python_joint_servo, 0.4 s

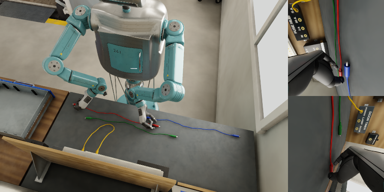R joints 77 20 -136 110 30 -111 98, 355 -276 867, -3 -80 -60, 100 -3 -1, 16, tips 15 25 124, 16 69 126, 6 43 74. L joints 76 14 -135 107 30 -110 94, 370 231 867, 5 80 -60, -100 7 2, 17, tips 15 -24 124, 15 -69 126, 6 -43 74. Torso joints 390. Base. Camera 840 281 1947, -51 -12 -85, -24 97 0
right.servo_j([1.339, 0.352, -2.379, 1.928, 0.531, -1.932, 1.709])
right.gripper.move(0.016)
right.move_thumb(0.015, 0.025, 0.124)
right.move_index(0.016, 0.069, 0.126)
right.move_middle(0.006, 0.043, 0.074)
left.servo_j([1.332, 0.241, -2.357, 1.871, 0.528, -1.926, 1.642])
left.gripper.move(0.017)
left.move_thumb(0.015, -0.024, 0.124)
left.move_index(0.015, -0.069, 0.126)
left.move_middle(0.006, -0.043, 0.074)
torso.move(0.390)
base.move(0.000, 0.000, 0.000)

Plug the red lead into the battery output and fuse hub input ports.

right.servo_j([1.317, 0.347, -2.384, 1.893, 0.516, -1.912, 1.709])
right.move_index(0.016, 0.068, 0.126)
left.servo_j([1.313, 0.235, -2.370, 1.843, 0.505, -1.905, 1.639])
left.move_thumb(0.016, -0.025, 0.124)
left.move_middle(0.006, -0.043, 0.075)
